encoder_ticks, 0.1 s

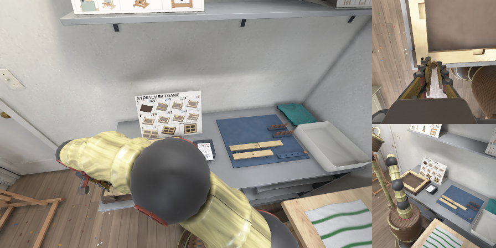R joints -65 14 26 83 0 57 58, 283 542 941, 0 -2 -100, 13 -99 2, 12. Torso joints 125. Base. Camera 52 197 1614, 66 -1 -75, -1 -100 0
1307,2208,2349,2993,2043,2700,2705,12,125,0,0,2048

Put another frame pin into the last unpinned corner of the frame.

1287,2258,2344,2948,2049,2691,2721,0,125,0,0,2048
